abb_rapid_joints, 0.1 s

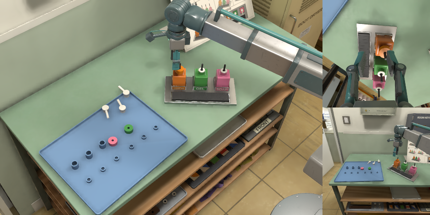R joints -19 97 126 126 0 -97 147, 721 226 163, 0 0 -100, 79 -62 0, 42. Torso joints 612. Base. Camera -8 992 1184, 46 -44 -77, -68 -73 1
MoveAbsJ [-18.6,97.1,126.3,126.2,0.2,-96.8,146.8], vmax, fine, tool0;
g_MoveTo 41.7;
Set_torso [612.3];
Set_base [0.0,0.0,0.0];

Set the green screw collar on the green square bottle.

MoveAbsJ [-23.9,96.9,135.5,135.5,0.0,-97.0,140.1], vmax, fine, tool0;
